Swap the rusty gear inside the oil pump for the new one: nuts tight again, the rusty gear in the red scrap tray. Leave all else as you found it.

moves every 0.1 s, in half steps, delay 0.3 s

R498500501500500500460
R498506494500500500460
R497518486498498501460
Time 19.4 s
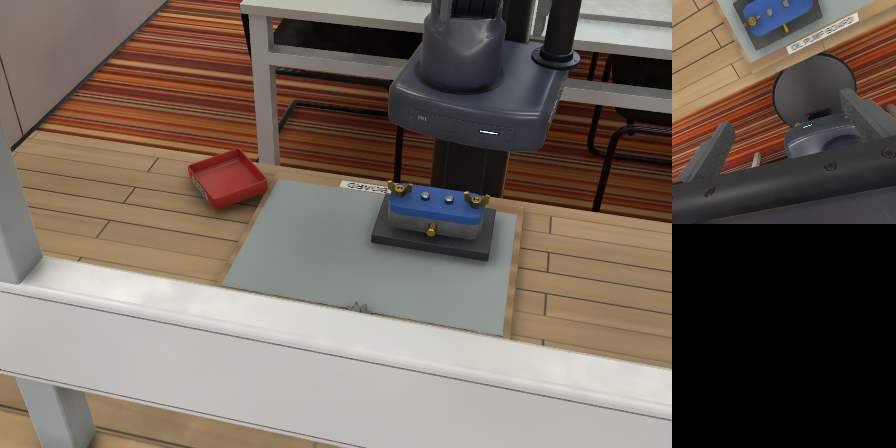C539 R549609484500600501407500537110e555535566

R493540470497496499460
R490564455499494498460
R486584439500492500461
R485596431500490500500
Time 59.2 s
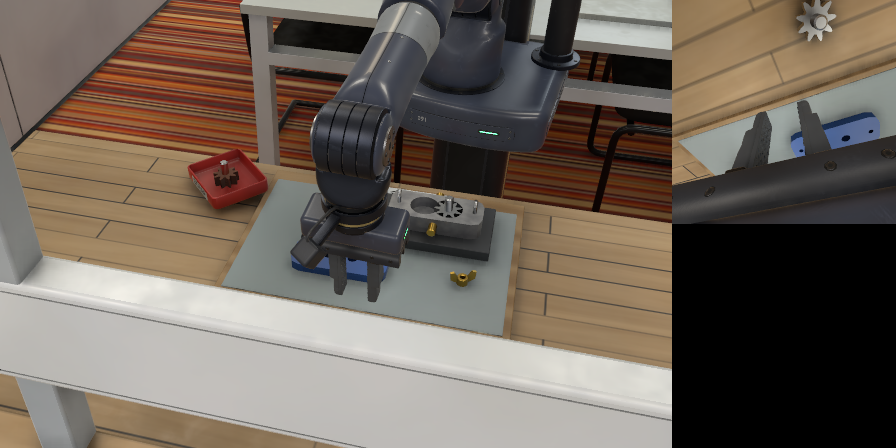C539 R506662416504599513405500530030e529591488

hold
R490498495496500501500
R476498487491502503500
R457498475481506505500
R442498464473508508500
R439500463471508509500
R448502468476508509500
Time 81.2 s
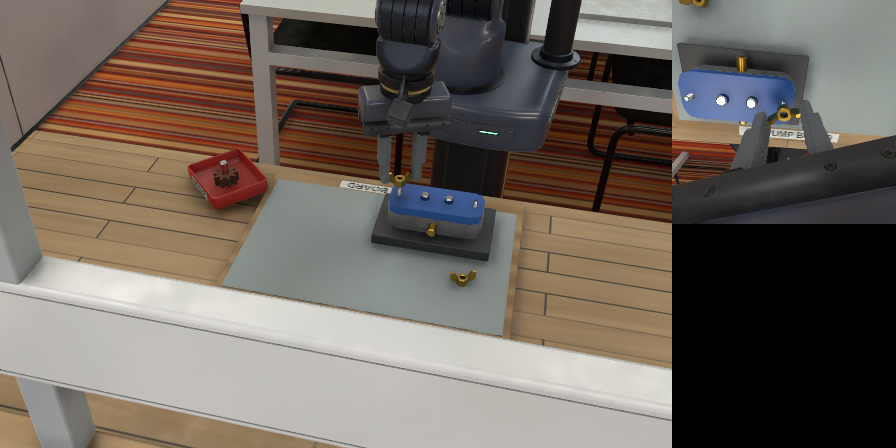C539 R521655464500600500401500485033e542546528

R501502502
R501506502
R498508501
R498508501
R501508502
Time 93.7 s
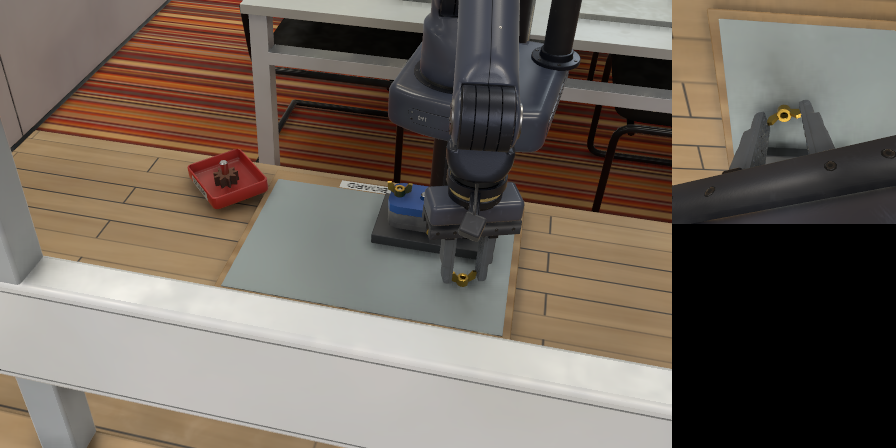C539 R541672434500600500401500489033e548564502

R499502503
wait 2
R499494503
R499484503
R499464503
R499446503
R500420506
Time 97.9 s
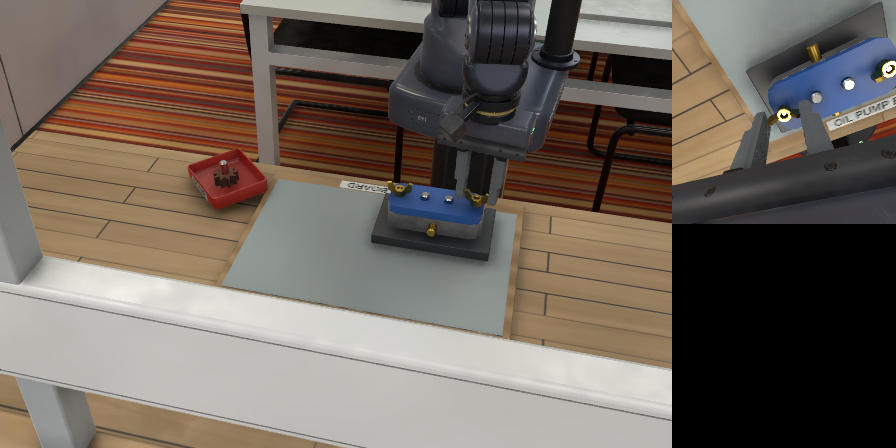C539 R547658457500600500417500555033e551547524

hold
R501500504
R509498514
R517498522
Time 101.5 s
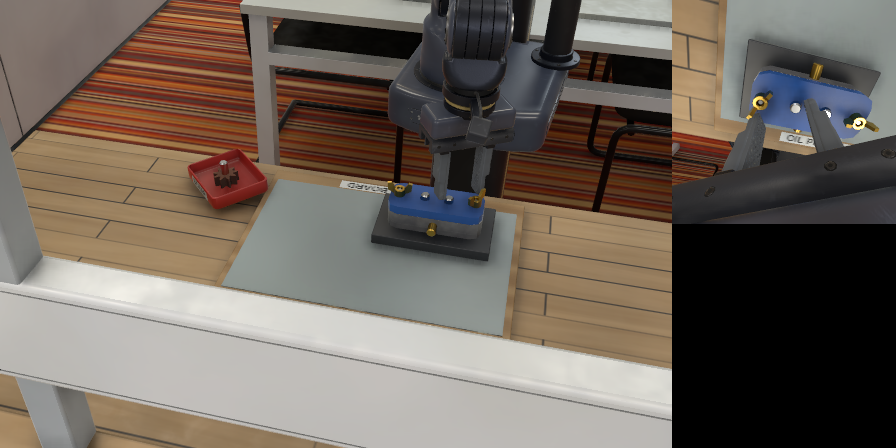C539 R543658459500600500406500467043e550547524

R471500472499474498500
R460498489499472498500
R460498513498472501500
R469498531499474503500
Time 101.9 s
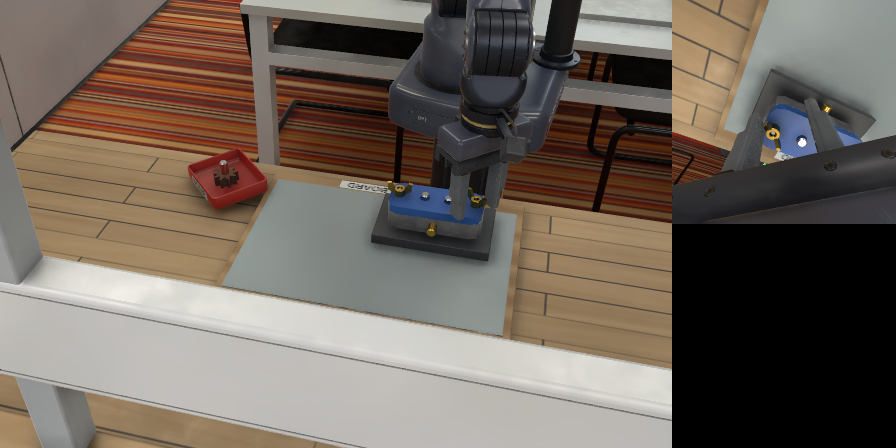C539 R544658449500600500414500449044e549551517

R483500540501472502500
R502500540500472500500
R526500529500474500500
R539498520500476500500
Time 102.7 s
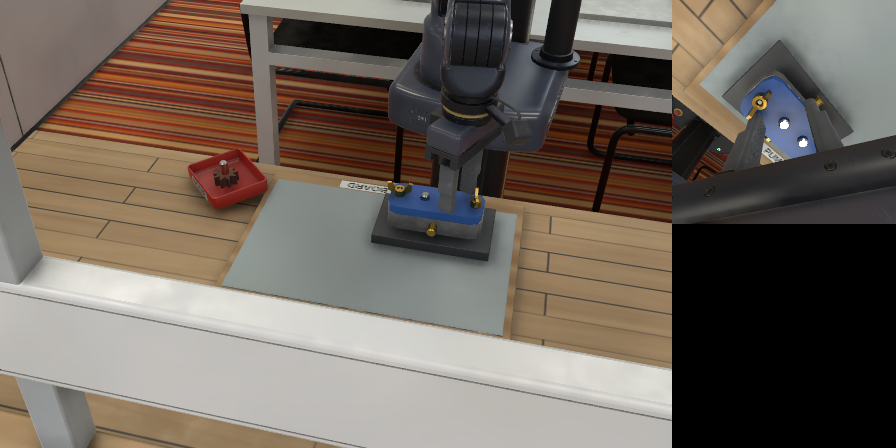C539 R542658458500600500441500419043e550547524

R513500495
R504500499
hold
hold
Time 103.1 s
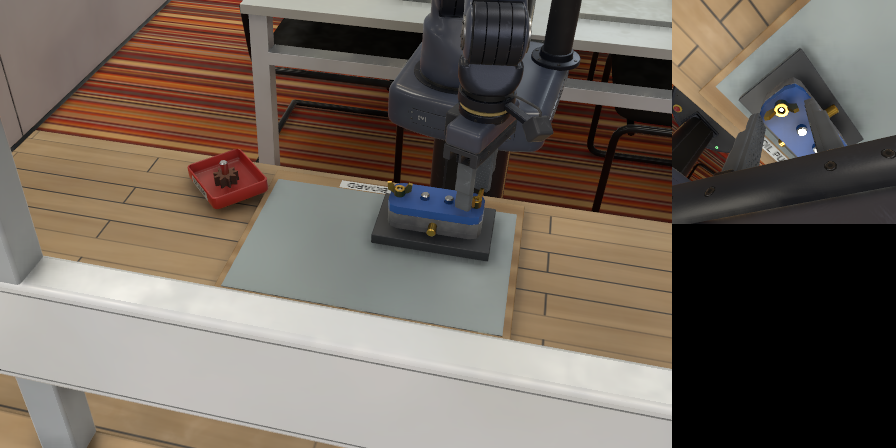C539 R546658458500600500442500419044e551547523

R499498503500500500475
hold
hold
hold
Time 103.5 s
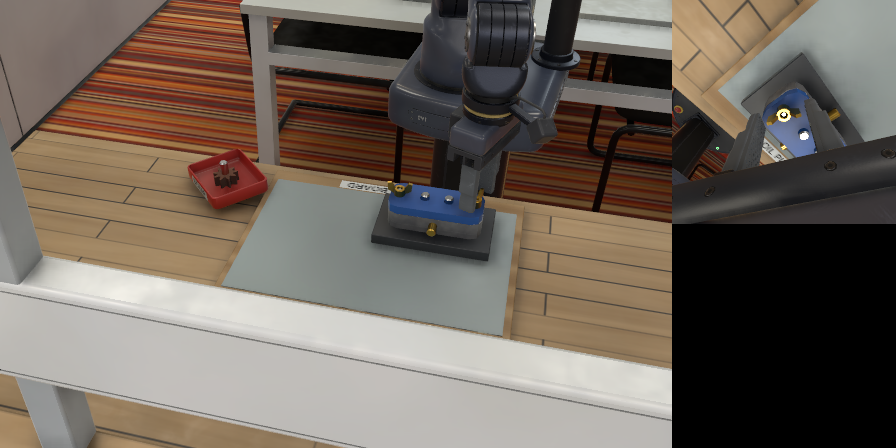C539 R547658458500600500442500419039e551547523

hold
hold
R498500501500520500500
R498500501500556500500
R498500501499582498500
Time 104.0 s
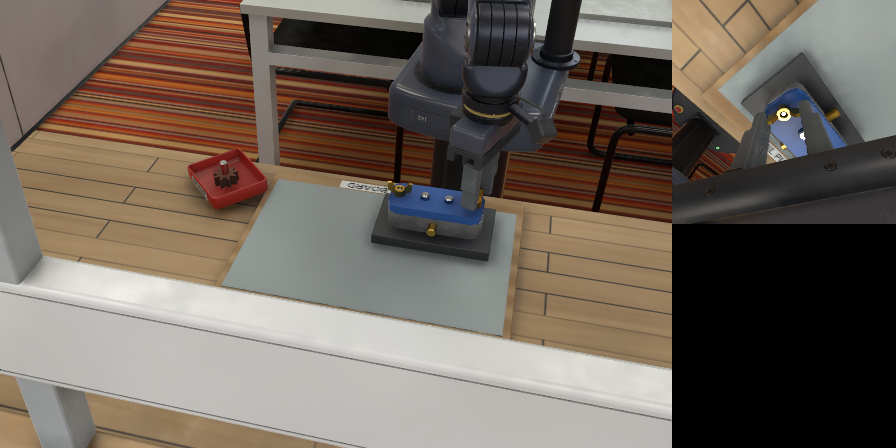C539 R547658458500600500442500419033e551547523

R498500501499590498500
R498500501499586498500
R498498501500574500500
R498498501500562500500
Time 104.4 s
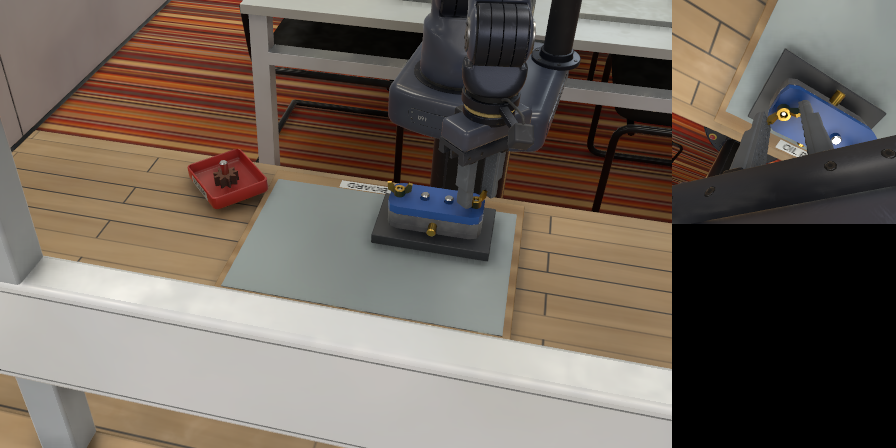C539 R547658458500600500408500460033e551547523

R498498501499550498500
R498498501499538498500
R498498501499530498500
R498498501499520498500
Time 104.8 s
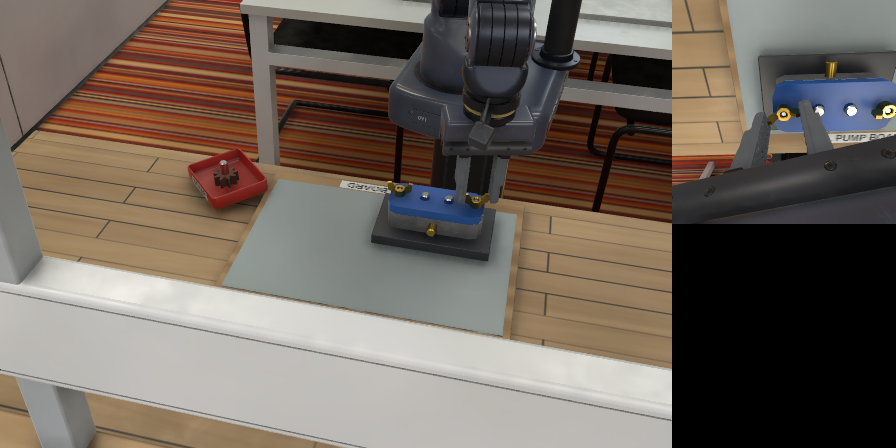C539 R547658458500600500400500507033e551547523

hold
hold
R498498501500500500511
hold
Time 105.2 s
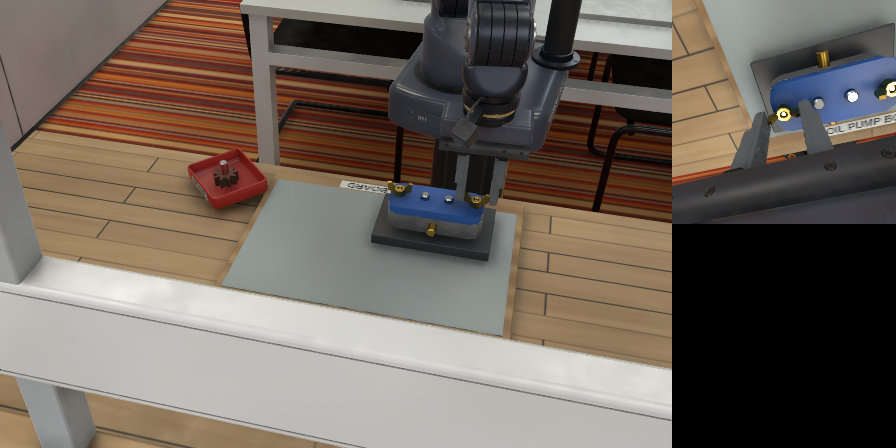C539 R547658458500600500402500521033e551547523

hold
hold
R499498503
R499486503
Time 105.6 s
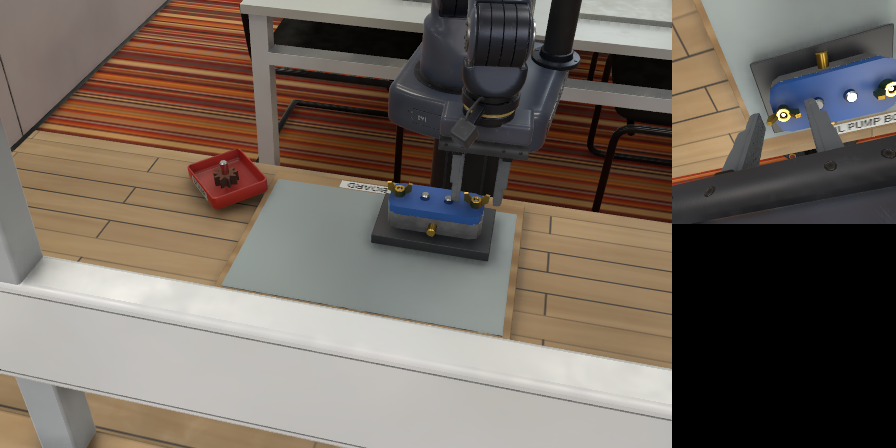C539 R546658458500600500402500521044e551547523

R501470502500500500526
R501444502
R499422503
R499400509
R501394519
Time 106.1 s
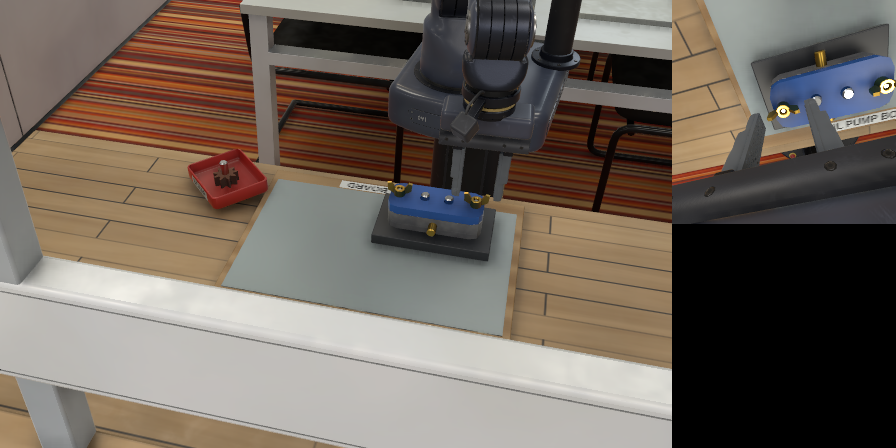C539 R547654458500600500402500521049e552545527

R501416538
R502448552
R502478546
R501492532
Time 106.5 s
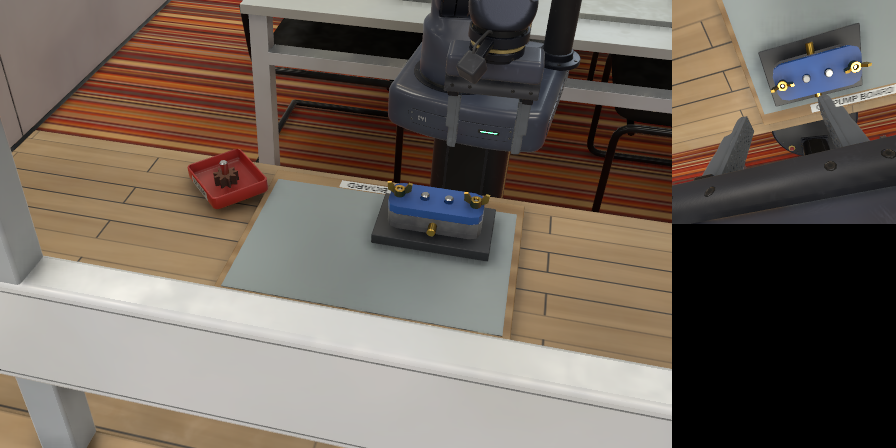C539 R547633460500600500402500521070e553540539

R499498515
hold
hold
R499500503
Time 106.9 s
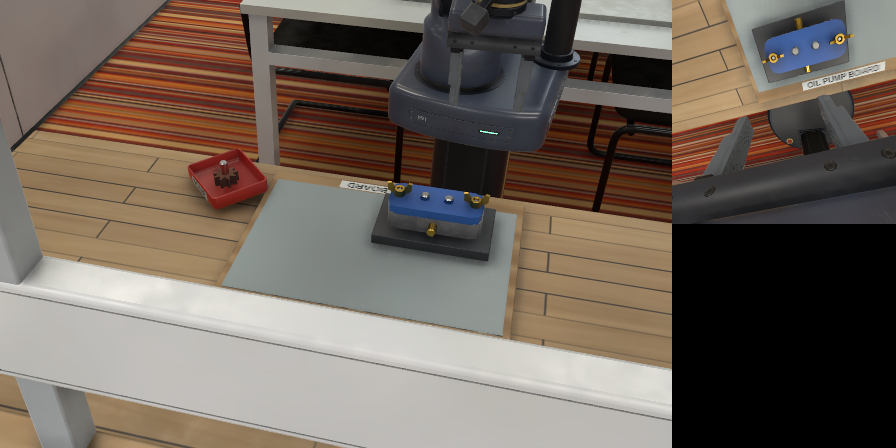C539 R547628469500600500402500521070e553538547

R499500503
hold
hold
hold
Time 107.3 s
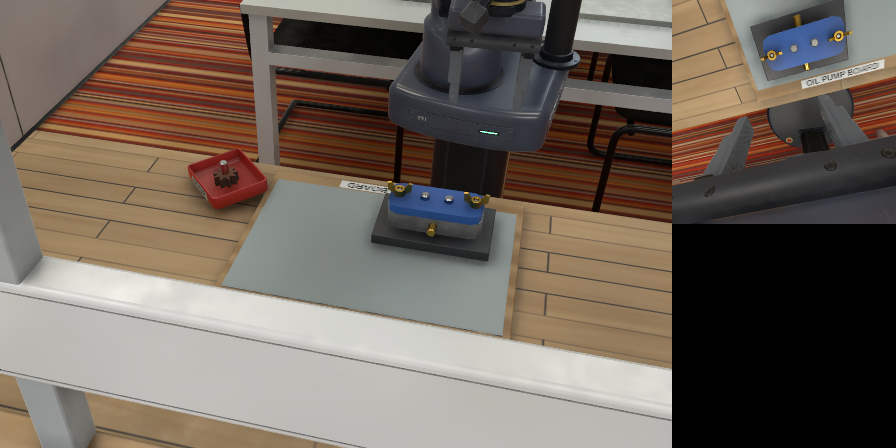C539 R547628469500600500402500521070e553538547

hold
hold
hold
hold
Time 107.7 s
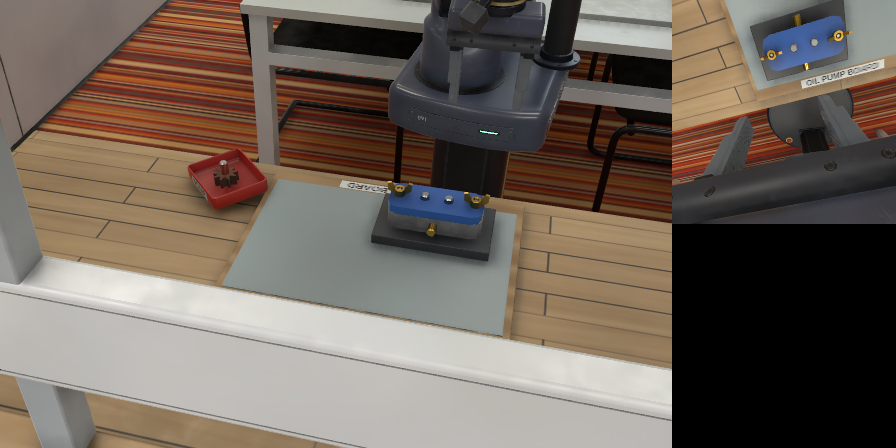C539 R547628469500600500402500521070e553538547

hold
hold
hold
hold
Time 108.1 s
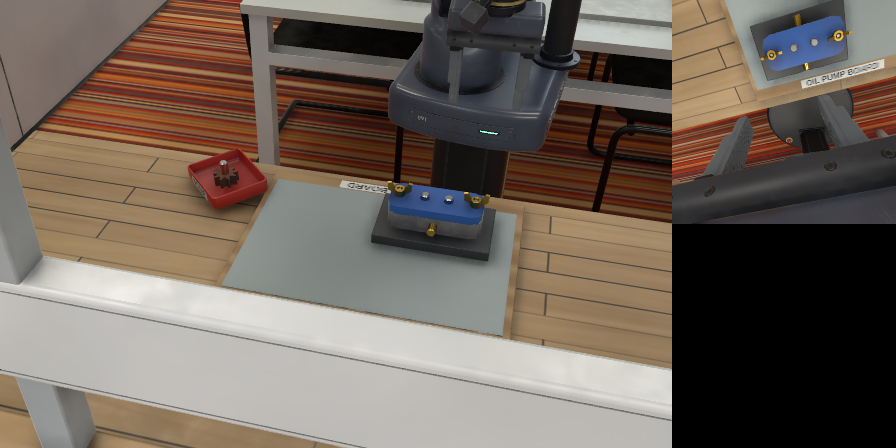C539 R547628469500600500402500521070e553538547

done
